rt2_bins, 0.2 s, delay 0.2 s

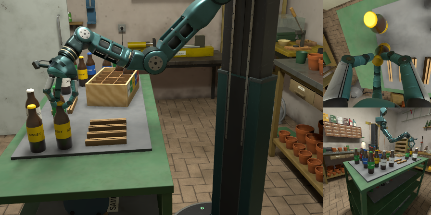R 641 -180 1040, 27 9 -96, -91 -29 -29, 20, tips 0 -17 150, 16 9 150, -17 10 151. Base. Camera 1006 855 1422, -57 -74 -36, -79 62 -1

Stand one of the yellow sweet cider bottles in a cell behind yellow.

0 108 114 153 129 128 119 247 128 128 128 128 128 128 128 128 128 128 128 128
